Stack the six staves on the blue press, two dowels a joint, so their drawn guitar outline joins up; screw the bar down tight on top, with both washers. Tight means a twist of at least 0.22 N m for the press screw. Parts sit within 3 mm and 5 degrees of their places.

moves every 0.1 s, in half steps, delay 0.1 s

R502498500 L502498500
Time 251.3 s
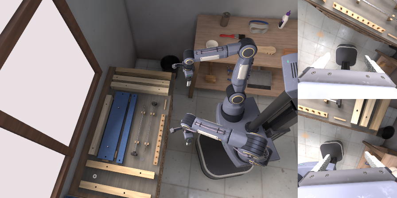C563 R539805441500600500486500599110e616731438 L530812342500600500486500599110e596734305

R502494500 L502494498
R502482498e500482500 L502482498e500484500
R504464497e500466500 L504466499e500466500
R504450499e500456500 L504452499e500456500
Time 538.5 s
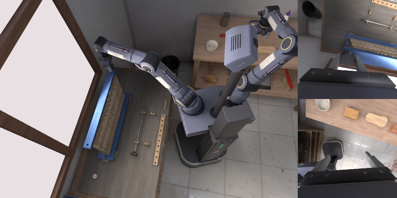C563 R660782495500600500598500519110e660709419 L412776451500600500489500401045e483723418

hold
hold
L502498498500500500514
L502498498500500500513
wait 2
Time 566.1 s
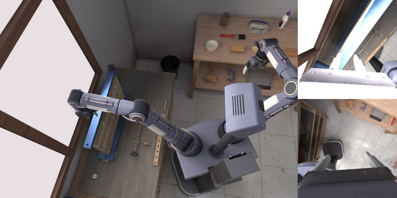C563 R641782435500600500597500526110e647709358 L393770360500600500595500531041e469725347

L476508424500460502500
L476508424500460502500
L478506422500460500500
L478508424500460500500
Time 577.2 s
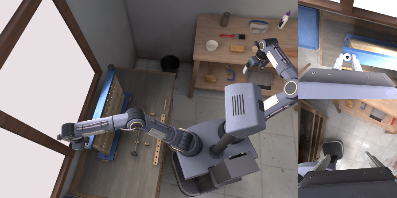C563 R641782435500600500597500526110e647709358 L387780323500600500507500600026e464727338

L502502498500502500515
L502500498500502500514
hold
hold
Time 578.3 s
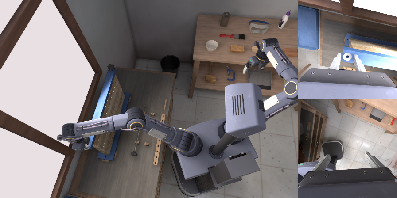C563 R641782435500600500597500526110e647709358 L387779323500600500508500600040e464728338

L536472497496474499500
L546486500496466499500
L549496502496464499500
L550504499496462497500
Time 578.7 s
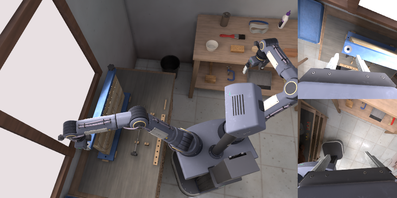C563 R641782435500600500597500526110e647709358 L393774323501600498492502600062e469723338

L550508499496462497500
L550514499496462497500
L551520501496462497500
L549530502495464495500
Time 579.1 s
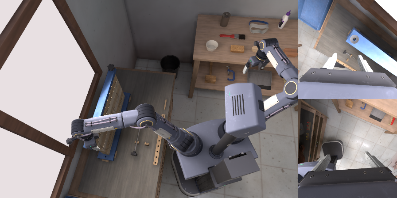C563 R641782435500600500597500526110e647709358 L403776323504600495465506594066e478716337

L549538502497464494500
L548550500497462496500
L551562501497462496500
L551576501497464494500e512494500
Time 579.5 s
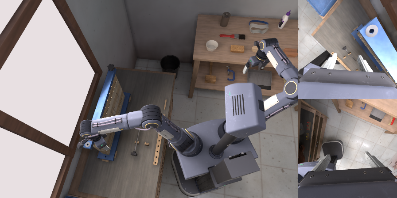C563 R641782435500600500597500526110e647709358 L413785324508600494441509580066e485712334

L549588502497464494500
L545598502497466496500
L540598501499470496500
L538600501499472496500
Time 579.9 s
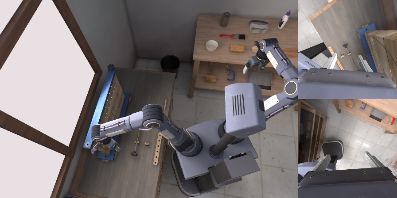C563 R641782435500600500597500526110e647709358 L422803324513599495423513563066e485712335

L534600502499472496500
L534600502500474498500
L534602502500474498500
L536604501499472496500
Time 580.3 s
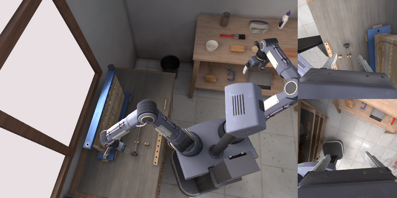C563 R641782435500600500597500526110e647709358 L430825325517599497413516546066e478717343

L534600502499474496500
L534598502502474498500
L533592502502476498500
L524568501500482498500
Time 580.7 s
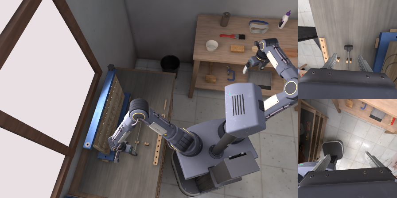C563 R641782435500600500597500526110e647709358 L437847326520598501406519528066e467727349

L514542500500490500500
L506520499
hold
L502498500
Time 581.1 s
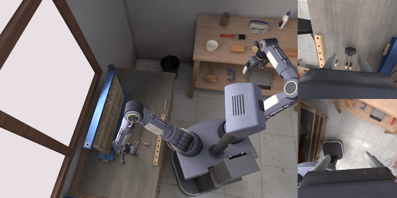C563 R641782435500600500597500526110e647709358 L440857326520598503404520519066e461734351

hold
hold
hold
hold
hold
L500500498
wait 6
L500510498
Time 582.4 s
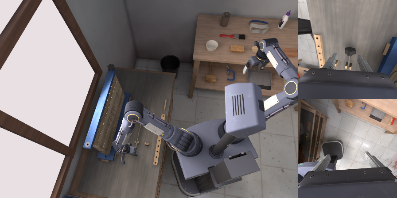C563 R641782435500600500597500526110e647709358 L440858326520598503404519519066e461734351

L498522498
L494536499
L494544499
L500546500
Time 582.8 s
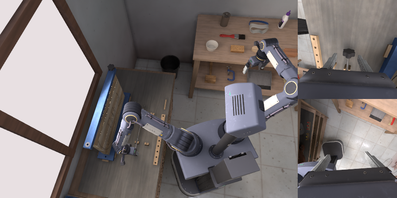C563 R641782435500600500597500526110e647709358 L439863326520598503404520519066e458738351

L504540499500498502500
L506532499
L508524499
L506514499
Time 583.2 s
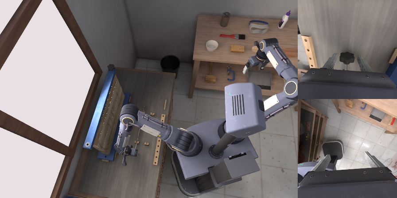C563 R641782435500600500597500526110e647709358 L440871326520598503404519518066e453744351

hold
hold
L500498498500500500460
L500498498500500500460
L502498498500500500460
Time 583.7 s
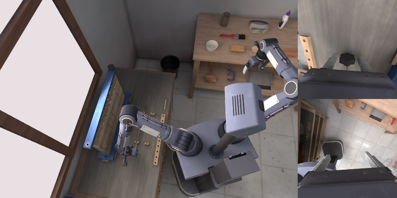C563 R641782435500600500597500526110e647709358 L440873326520598503404519518066e452745351

hold
L502498500500500500460
L500498500502500500460
L500498500502500500490
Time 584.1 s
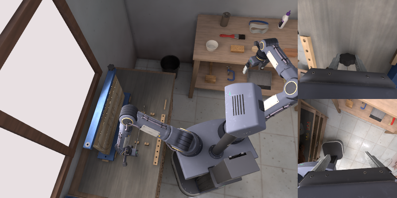C563 R641782435500600500597500526110e647709358 L440873326520598503404519518045e452745351

L502498498500500500490
L502498498500500500490
hold
hold
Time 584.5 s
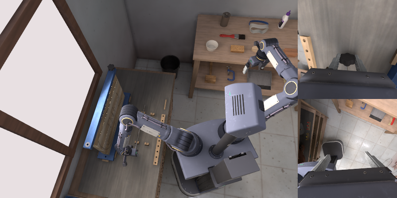C563 R641782435500600500597500526110e647709358 L440873326520598503404519518045e452745351

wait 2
L502494500
L500490500
L500480500
L502472498
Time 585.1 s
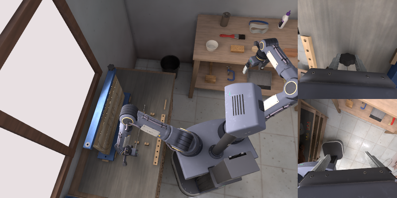C563 R641782435500600500597500526110e647709358 L440872326520598502404519518045e453745351

L502462500500500502500
L502458500
L502458500
L502466498500500498500
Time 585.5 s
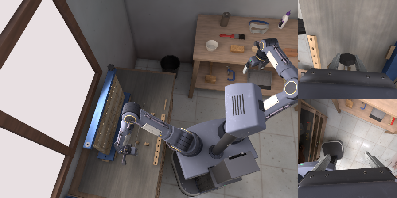C563 R641782435500600500597500526110e647709358 L440864326519598502403518518045e457739351

L502476498
L500486500
L500492500
hold
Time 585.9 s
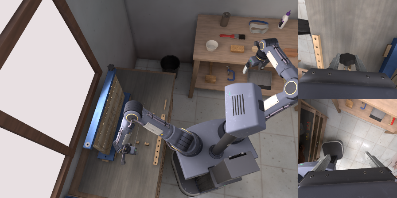C563 R641782435500600500597500526110e647709358 L440860326520598501404519518045e460736352

L502496498
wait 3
L502492500502502502500
L502484498500502502500
L500472498497502504500
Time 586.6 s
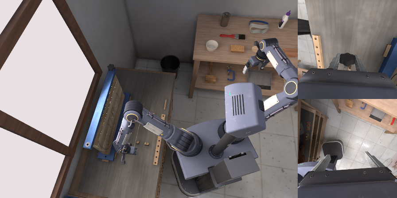C563 R641782435500600500597500526110e647709358 L440860326519598501404519519045e460735352

L500460498493504505500
L499444496489506508500e547462522
L499430494487506510500e561454522
L499420494483506512500e575448516
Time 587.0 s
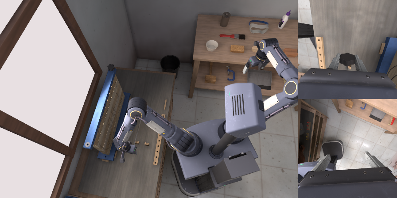C563 R641782435500600500597500526110e647709358 L440852325515599494403516521045e467729354

L497412494482508515500e584448513
L497404494480508515500e591452516
L497400492480508515500e593460520
L495402493478508513500e590474526
